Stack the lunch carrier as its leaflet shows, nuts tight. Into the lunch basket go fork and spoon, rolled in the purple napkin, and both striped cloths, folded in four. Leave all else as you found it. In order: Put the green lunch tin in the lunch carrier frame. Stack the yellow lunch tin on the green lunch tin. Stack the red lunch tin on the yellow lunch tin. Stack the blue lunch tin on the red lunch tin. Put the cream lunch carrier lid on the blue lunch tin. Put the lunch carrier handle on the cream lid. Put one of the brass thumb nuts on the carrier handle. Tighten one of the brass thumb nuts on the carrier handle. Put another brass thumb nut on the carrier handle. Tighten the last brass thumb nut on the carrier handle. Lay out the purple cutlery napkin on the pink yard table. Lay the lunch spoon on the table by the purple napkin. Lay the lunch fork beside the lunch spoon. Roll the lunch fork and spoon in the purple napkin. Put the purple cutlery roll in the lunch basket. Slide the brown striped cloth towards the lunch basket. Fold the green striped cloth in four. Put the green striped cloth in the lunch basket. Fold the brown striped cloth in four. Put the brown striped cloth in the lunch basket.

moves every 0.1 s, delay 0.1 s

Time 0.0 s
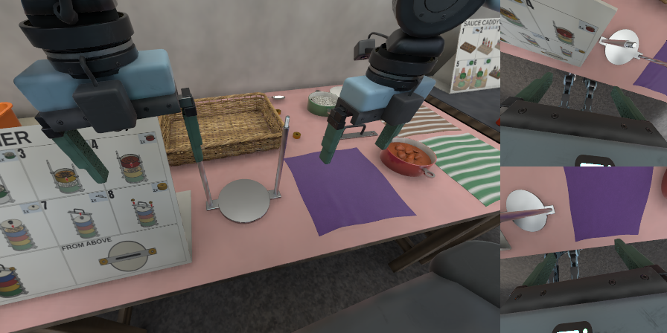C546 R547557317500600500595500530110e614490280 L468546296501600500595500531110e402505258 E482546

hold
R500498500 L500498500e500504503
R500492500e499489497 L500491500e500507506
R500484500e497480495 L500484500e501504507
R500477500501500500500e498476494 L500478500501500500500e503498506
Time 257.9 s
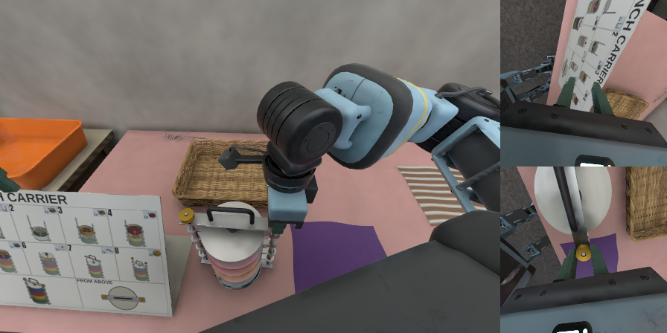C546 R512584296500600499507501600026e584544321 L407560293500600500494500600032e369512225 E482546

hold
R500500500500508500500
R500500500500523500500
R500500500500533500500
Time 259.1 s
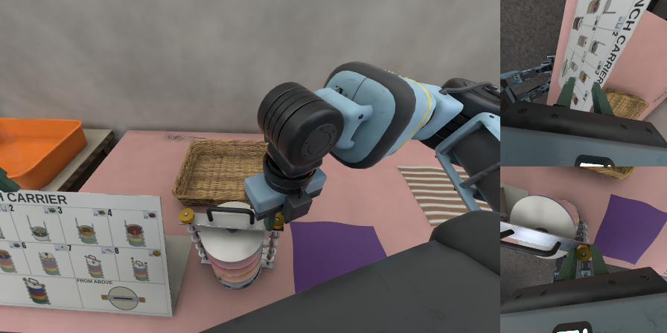C546 R512584296499600500594500535026e584542321 L407560293500600500494500600032e369512225 E482546

R500500500500537500500
R500500500500537500500
R500500500500537500500
R500500500499536500500
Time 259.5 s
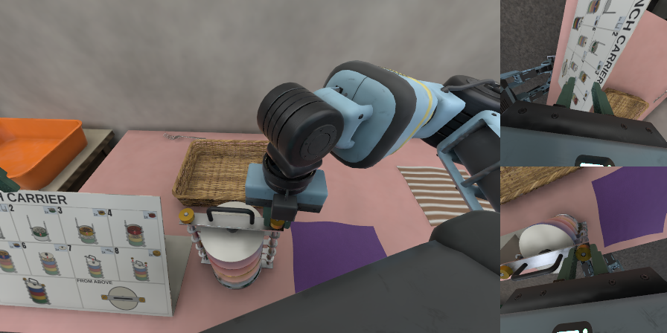C546 R512584296500600501598500480026e584541321 L407560293500600500494500600032e369512225 E482546

R500500500499528500500
R500500500500514500500
hold
hold
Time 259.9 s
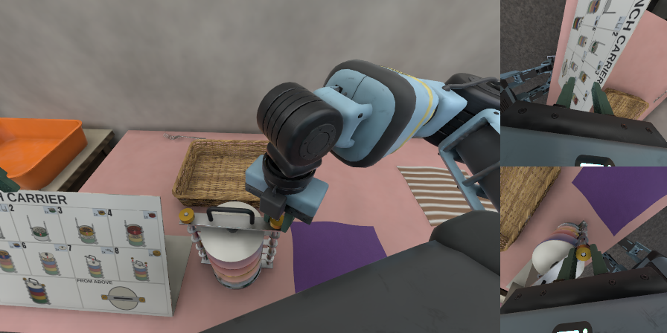C546 R512584296500600500582500443026e585540321 L407560293500600500494500600032e369512225 E482546

R500500500500500500516
hold
hold
hold
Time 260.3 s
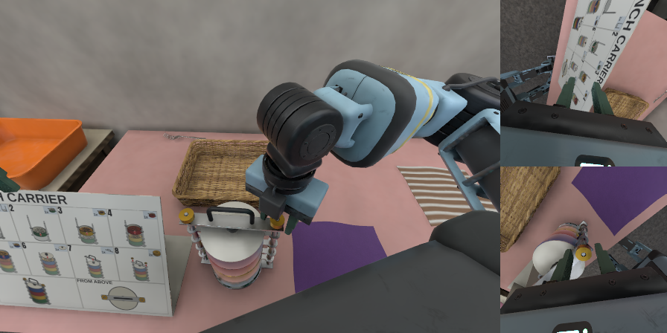C546 R512584296500600500582500443042e585540321 L407560293500600500494500600032e369512225 E482546

hold
R500500500500489500500
R500500500500469500500
R500500500500455500500
R500500500500451500500
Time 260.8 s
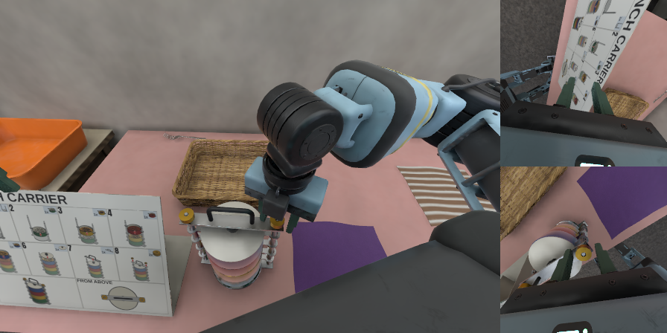C546 R512584296500600500593500462042e585541321 L407560293500600500494500600032e369512225 E482546

R500500500500451500500
R500500500500451500500
R500500500500451500500
R500500500500451500500
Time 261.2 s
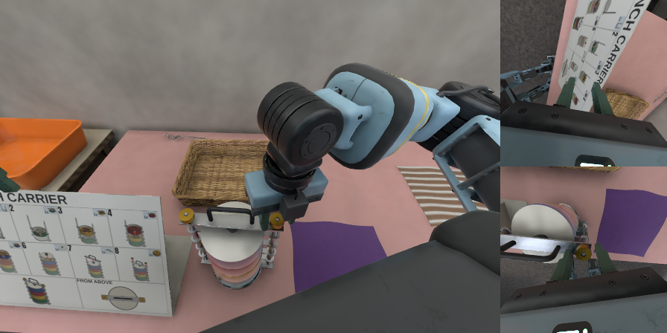C546 R512584296500600500594501535042e584544321 L407560293500600500494500600032e369512225 E482546

R499500500500451500500
R499500500500451500500
R500500500500450500500
R501500500500451500500
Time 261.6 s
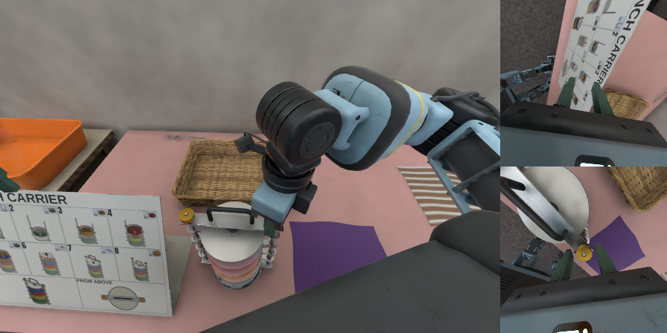C546 R512584296500600499545501589042e583546321 L407560293500600500494500600032e369512225 E482546

R501500500500451500500
R500500501500451500500
R500500501500451500500
R500500500500451500500
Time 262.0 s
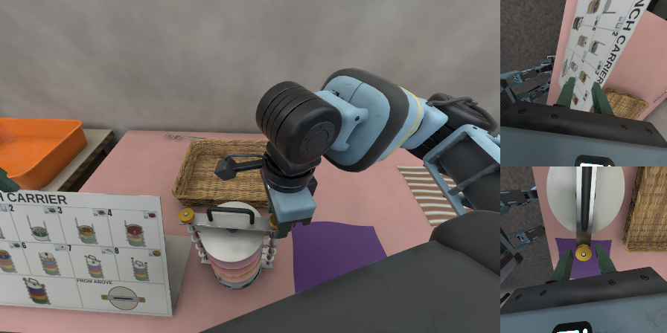C546 R512584296500600499472501596042e582549321 L407560293500600500494500600032e369512225 E482546

R500500499500451500500
R500500499500466500500
R500500500500486500500
R501500500500497500500
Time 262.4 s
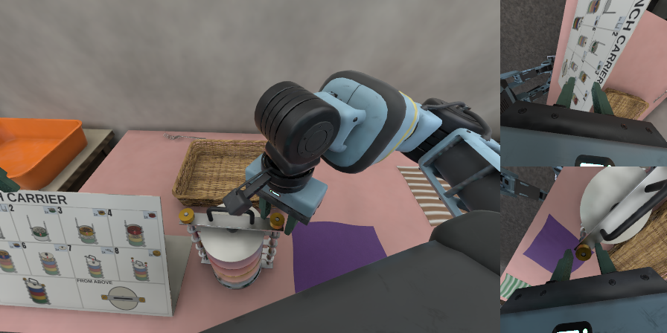C546 R512584296501600499419501559042e582550321 L407560293500600500494500600032e369512225 E482546

hold
hold
R500500500500500500497
hold
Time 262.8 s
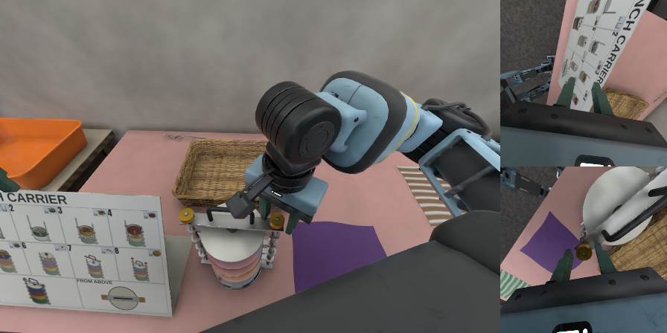C546 R512584296501600499418501557042e582551321 L407560293500600500494500600032e369512225 E482546

R500500500500500500497
R500500500500500500497
R500500500500500500497
R499500500500500500497
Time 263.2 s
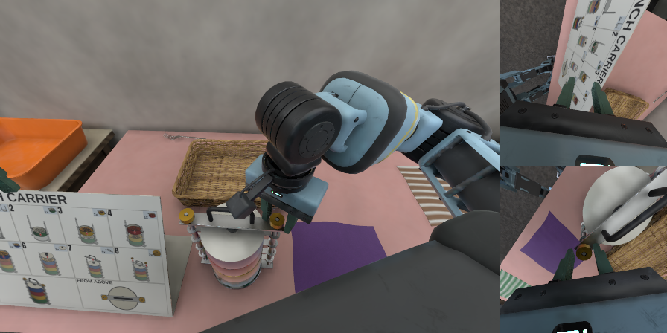C546 R512584296501600499418501557035e582551321 L407560293500600500494500600032e369512225 E482546

R499500500500500500497
R500500500500500500497
R500500500500500500497
R500500500500500500497
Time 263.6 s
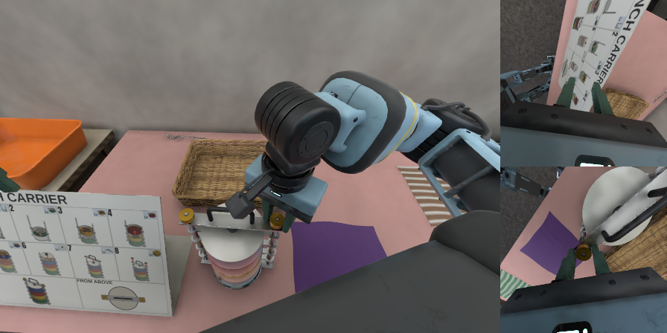C546 R512584296501600499418501557029e582551321 L407560293500600500494500600032e369512225 E482546

R500500500500500500497
R500500500500500500497
hold
R500500500500500500497
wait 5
R501500500500505500500
R500500500500520500500
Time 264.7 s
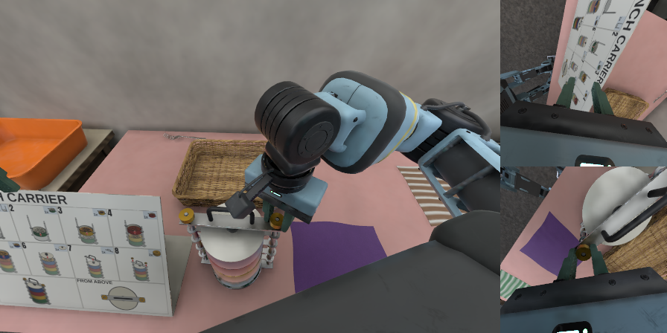C546 R512584296501600499418501557026e582551321 L407560293500600500494500600032e369512225 E482546

R500501500500533500500
R500501500500539500500
R500500500500540500500
R500500500500539500500
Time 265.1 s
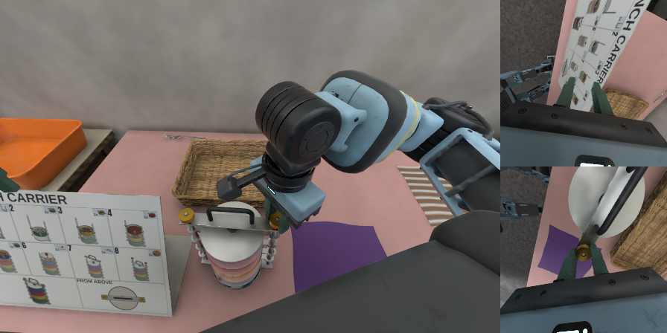C546 R512584296500600499449501586026e582550321 L407560293500600500494500600032e369512225 E482546

R500500500500539500500
R500500500500539500500
R500500500500540500500
R500500500500540500500
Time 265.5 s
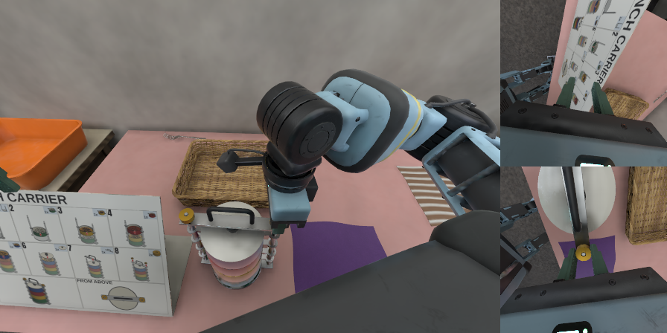C546 R512584296500600499505501600026e583549321 L407560293500600500494500600032e369512225 E482546

R500500500500539500500
R500500500500539500500
R500500500500539500500
R500500500500540500500
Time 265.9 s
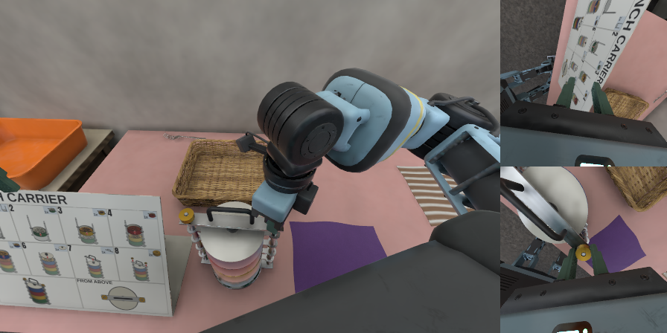C546 R512584296499600499561501579026e583548321 L407560293500600500494500600032e369512225 E482546

R500500500500540500500
R500500500500539500500
R500500500500539500500
R500500500500539500500
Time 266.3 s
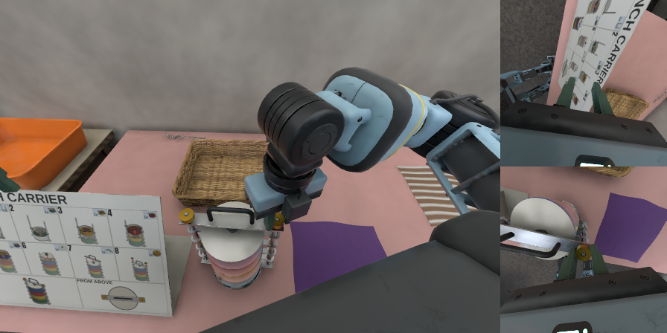C546 R512584296499600500595501531026e583547321 L407560293500600500494500600032e369512225 E482546

R500500500500539500500
R500500500500539500500
R500500500500540500500
R500500500500535500500
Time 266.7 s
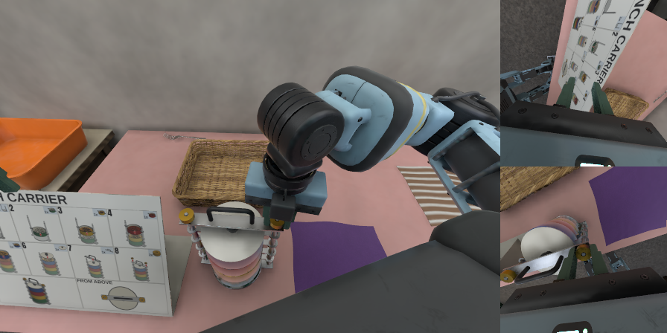C546 R512584296500600500596501472026e583546321 L407560293500600500494500600032e369512225 E482546

R500500500500519500500
R500500500500506500500
hold
hold
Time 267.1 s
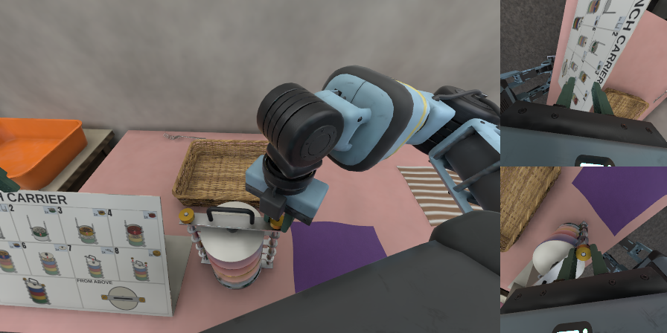C546 R512584296500600501582501443026e583545321 L407560293500600500494500600032e369512225 E482546

R500500500500500500516
hold
hold
hold
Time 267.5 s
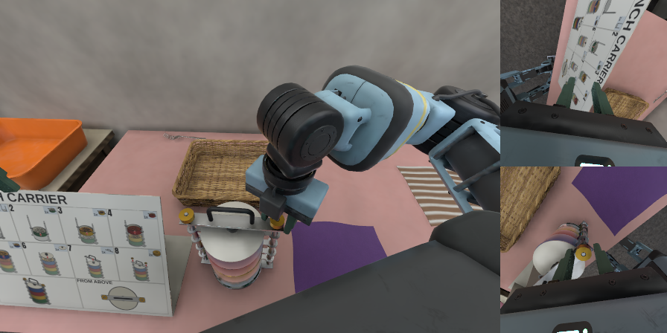C546 R512584296500600501582501443042e583545321 L407560293500600500494500600032e369512225 E482546

hold
hold
R500500500500494500500
R500500500500475500500
R500500500500458500500
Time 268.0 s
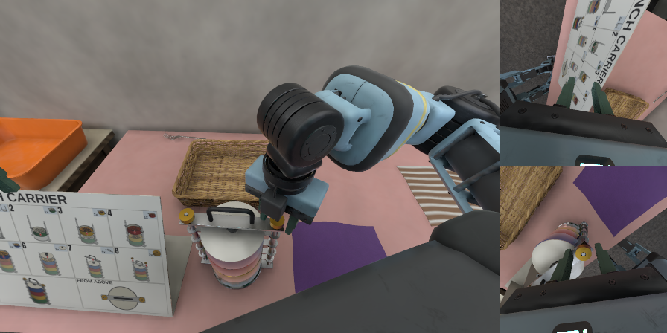C546 R512584296500600501587501450042e583545321 L407560293500600500494500600032e369512225 E482546

R500500500500452500500
R500500500500451500500
R500500500500451500500
R499500500500451500500
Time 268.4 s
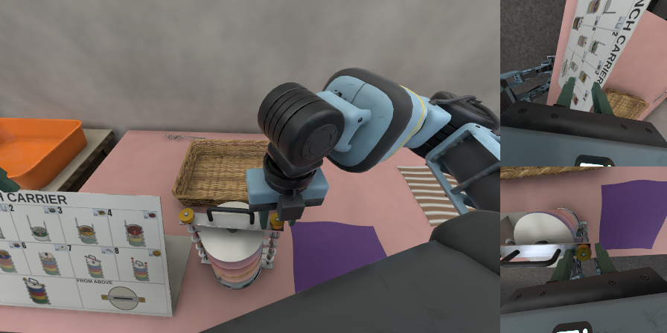C546 R512584296499600500598501520042e583547321 L407560293500600500494500600032e369512225 E482546

R499500500500451500500
R500500500500451500500
R501500500500451500500
R500500500500451500500
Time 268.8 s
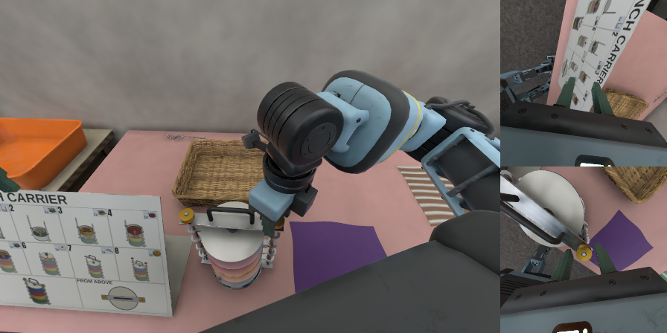C546 R512584296499600499558501581042e583550321 L407560293500600500494500600032e369512225 E482546

R500500500500451500500
R500500500500451500500
R500500500500451500500
R500500500500451500500
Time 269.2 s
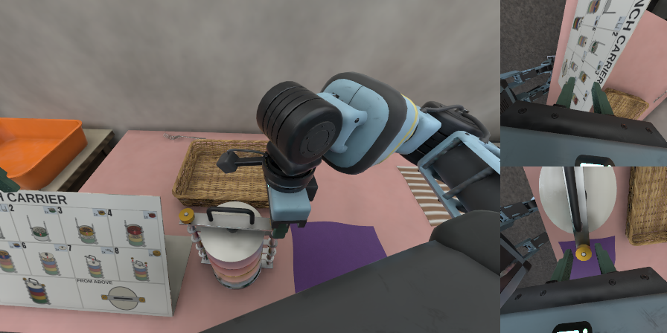C546 R512584296500600499487501599042e582552321 L407560293500600500494500600032e369512225 E482546

R500500500500451500500
R500500500500451500500
R500500500500460500500
R501500501500479500500
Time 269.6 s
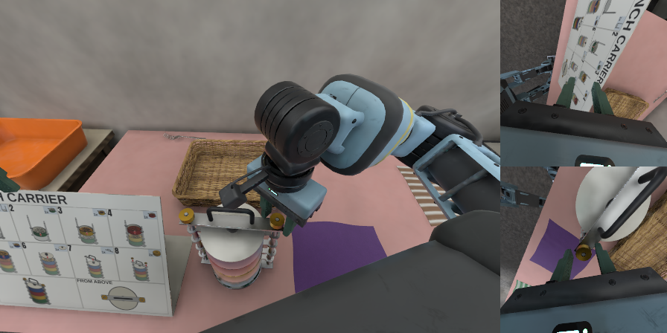C546 R512584296501600498425502566042e581554321 L407560293500600500494500600032e369512225 E482546

hold
R500500500
hold
hold
hold
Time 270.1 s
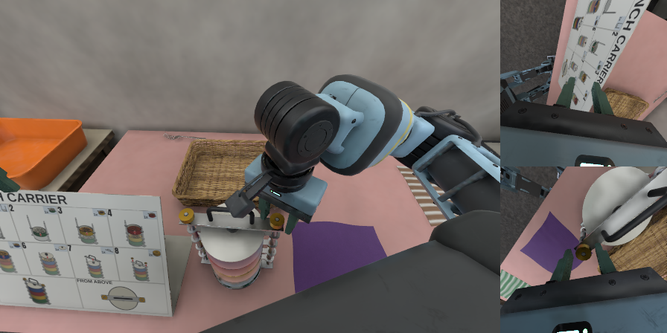C546 R512584296501600498418502557042e580554321 L407560293500600500494500600032e369512225 E482546

R500500500500500500497
hold
R500500500500500500497
R500500500500500500497
R500500500500500500497
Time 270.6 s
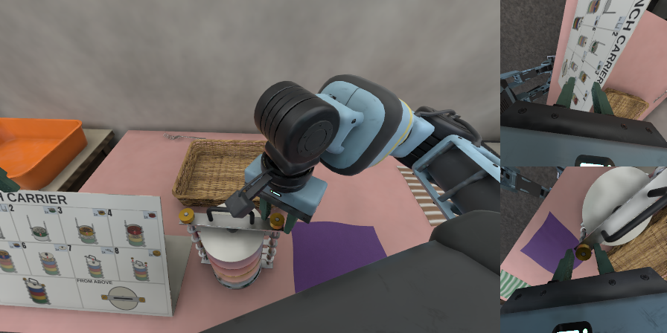C546 R512584296501600498418502557036e580554321 L407560293500600500494500600032e369512225 E482546

R500500500500500500497
R500500500500500500497
R500500500500500500497
R500500500500500500497
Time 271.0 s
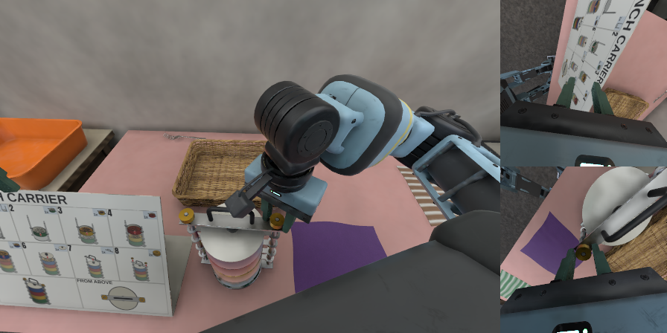C546 R512584296501600498418502557030e580554321 L407560293500600500494500600032e369512225 E482546

R500500500500500500497
R500500500500500500497
R500500500500500500497
hold
R500500500500500500497
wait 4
R500500500500508500500
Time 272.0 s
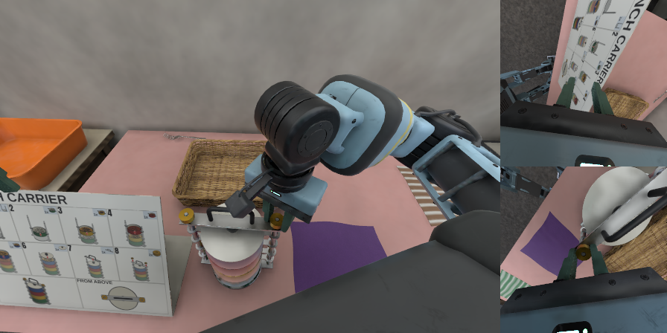C546 R512584296501600498418502557026e580554321 L407560293500600500494500600032e369512225 E482546

R500501500500524500500
R500501500500535500500
R500500500500538500500
R500500500500539500500
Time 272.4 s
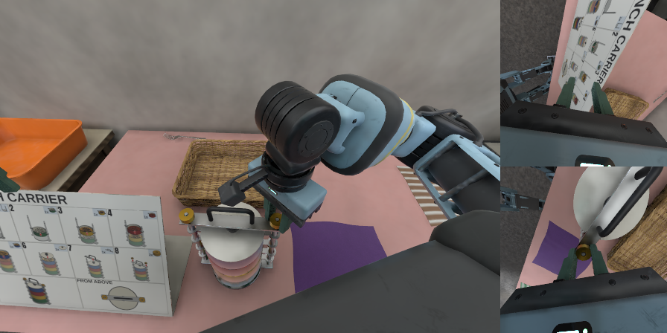C546 R512584296501600498439502579026e581554321 L407560293500600500494500600032e369512225 E482546

R500500500500540500500
R500500500500539500500
R500500500500539500500
R500500500500539500500
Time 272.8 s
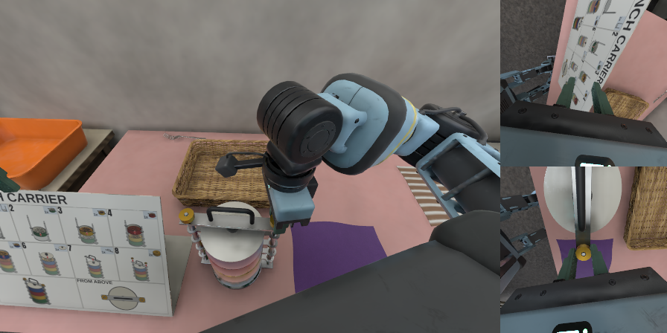C546 R512584296500600498494501600026e582553321 L407560293500600500494500600032e369512225 E482546

R500500500500539500500
R500500500500540500500
R500500500500540500500
R500500500500539500500
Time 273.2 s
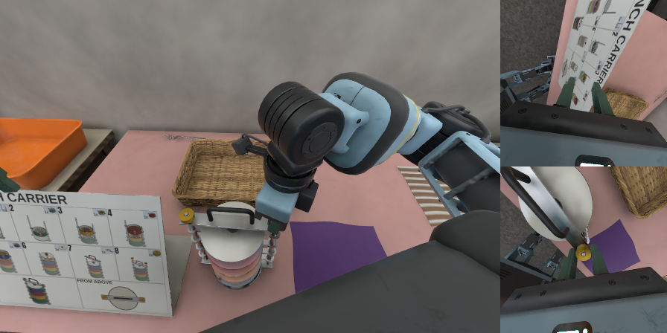C546 R512584296499600499552501586026e582552321 L407560293500600500494500600032e369512225 E482546

R500500500500539500500
R500500500500539500500
R500500500500539500500
R500500500500539500500
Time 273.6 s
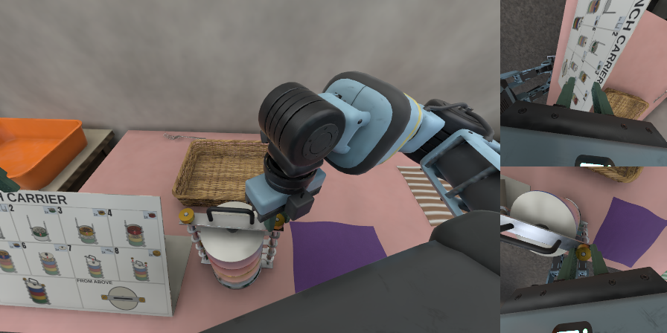C546 R512584296499600500591501542026e583551321 L407560293500600500494500600032e369512225 E482546

R500500500500540500500
R500500500500540500500
R500500500500539500500
R500500500500539500500
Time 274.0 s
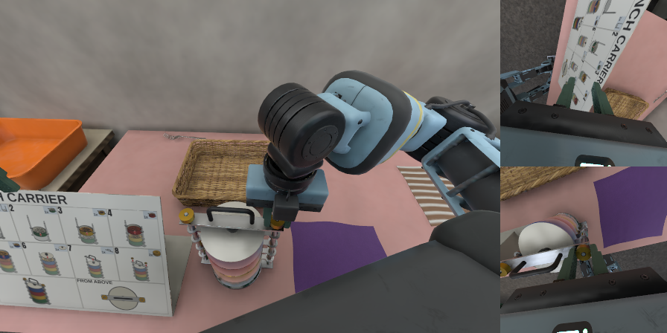C546 R512584296499600501599501483026e583549321 L407560293500600500494500600032e369512225 E482546

R500500500500532500500
R500500500500516500500
hold
hold
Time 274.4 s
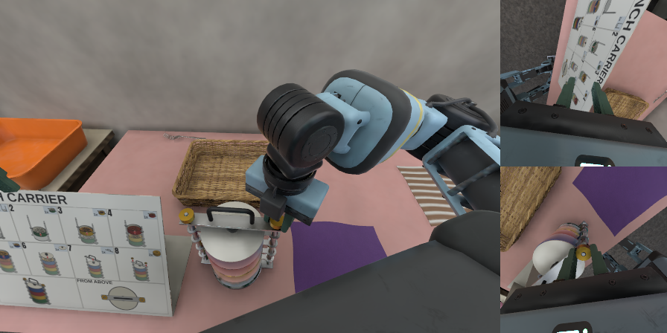C546 R512584296500600501582501443026e582549321 L407560293500600500494500600032e369512225 E482546

R500500500500500500516
hold
hold
hold
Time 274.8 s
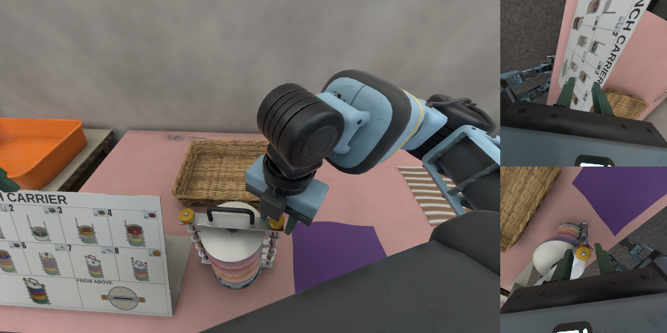C546 R512584296500600501582501443042e582549321 L407560293500600500494500600032e369512225 E482546

hold
R500500500500491500500
R500500500500471500500
R500500500500456500500
R500500500500451500500
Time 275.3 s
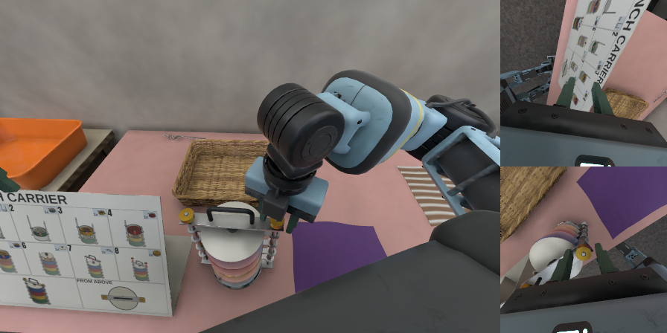C546 R512584296499600501592501460042e582549321 L407560293500600500494500600032e369512225 E482546

R500500500500451500500
R500500500500451500500
R500500500500451500500
R499500500500451500500
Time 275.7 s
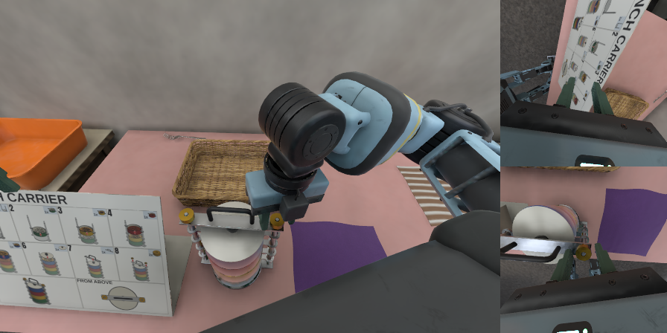C546 R512584296499600500595501533042e582551321 L407560293500600500494500600032e369512225 E482546

R499500500500451500500
R500500500500451500500
R501500499500450500500
R501500499500450500500
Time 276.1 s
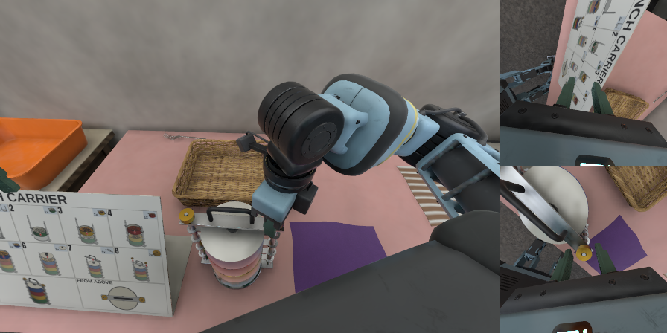C546 R512584296499600499547502588042e582553321 L407560293500600500494500600032e369512225 E482546

R500500500500451500500
R500500501500451500500
R500500500500451500500
R500500500500451500500
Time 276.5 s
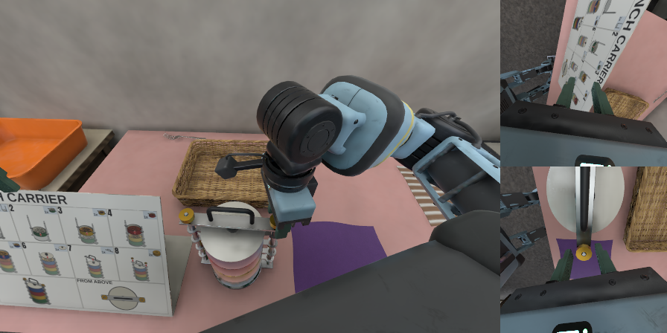C546 R512584296500600498474502597042e581555321 L407560293500600500494500600032e369512225 E482546

R500500500500451500500
R500500500500464500500
R500500500500484500500
hold
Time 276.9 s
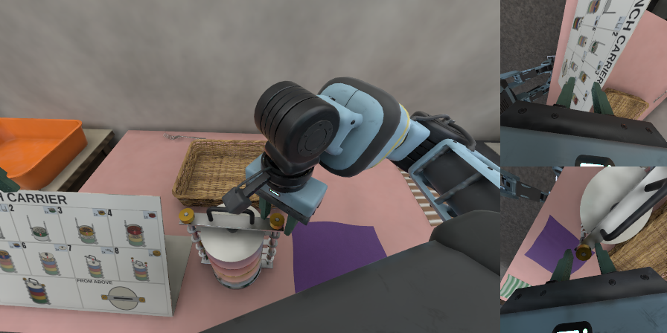C546 R512584296501600498420502560042e580557321 L407560293500600500494500600032e369512225 E482546

hold
hold
R500500500500500500497
hold
R500500500500500500497
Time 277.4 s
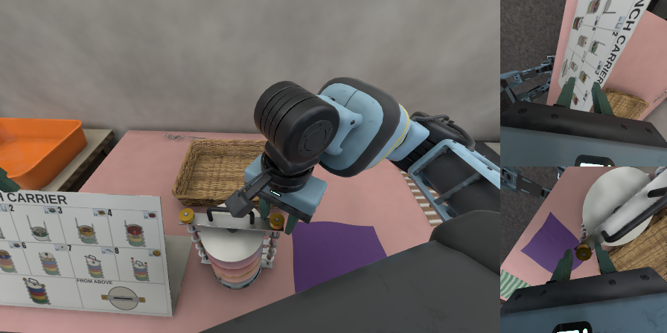C546 R512584296501600498418502557039e579557321 L407560293500600500494500600032e369512225 E482546

hold
R500500500500500500497
hold
R500500500500500500497
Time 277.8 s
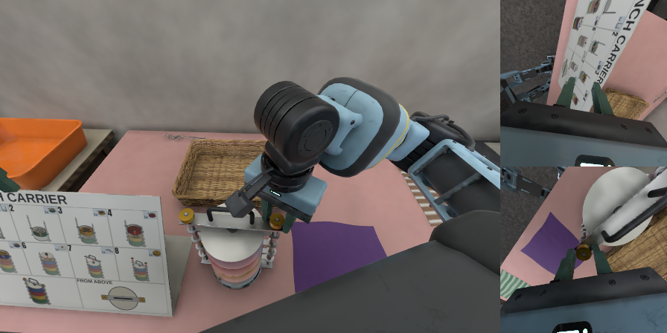C546 R512584296501600498418502557033e579557321 L407560293500600500494500600032e369512225 E482546

hold
R500500500500500500497
hold
R500500500500500500497
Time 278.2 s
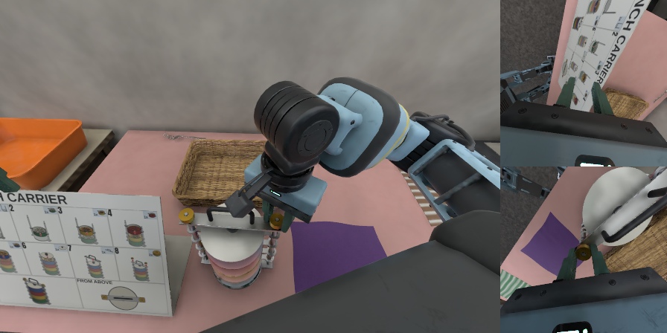C546 R512584296501600498418502557027e579557321 L407560293500600500494500600032e369512225 E482546

hold
R500500500500500500497
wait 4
R500500500500504500500
R500500500500519500500
R500500500500533500500
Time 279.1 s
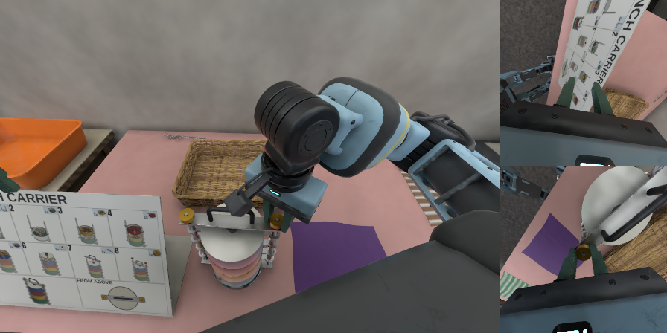C546 R512584296501600498421502562026e580557321 L407560293500600500494500600032e369512225 E482546

R500501500500538500500
R500501500500539500500
R500500500500539500500
R500500500500539500500
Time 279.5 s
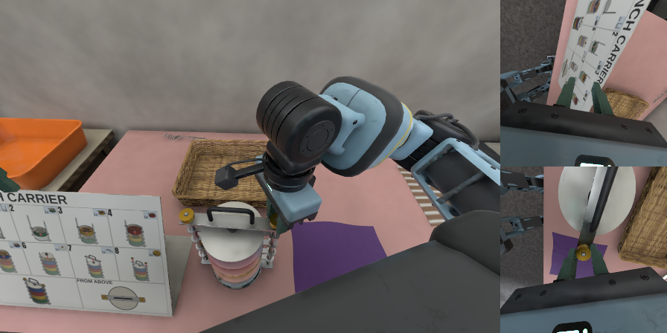C546 R512584296500600498468502595026e580556321 L407560293500600500494500600032e369512225 E482546

R500500500500540500500
R500500500500540500500
R500500500500539500500
R500500500500539500500
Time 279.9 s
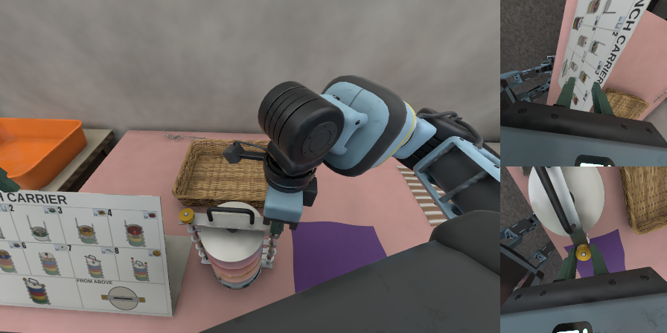C546 R512584296499600499527502596026e581555321 L407560293500600500494500600032e369512225 E482546

R500500500500539500500
R500500500500539500500
R500500500500540500500
R500500500500540500500
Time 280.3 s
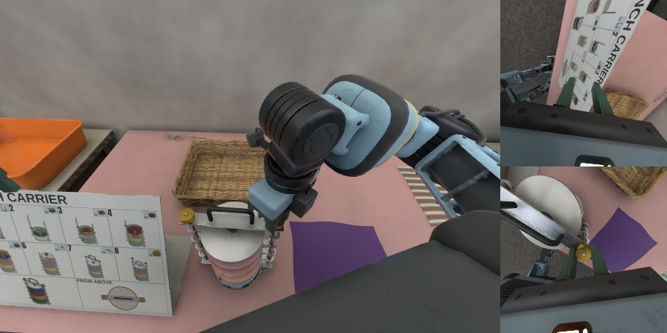C546 R512584296498600500576501565026e582554321 L407560293500600500494500600032e369512225 E482546

R500500500500539500500
R500500500500539500500
R500500500499539500500
R500500500499539500500
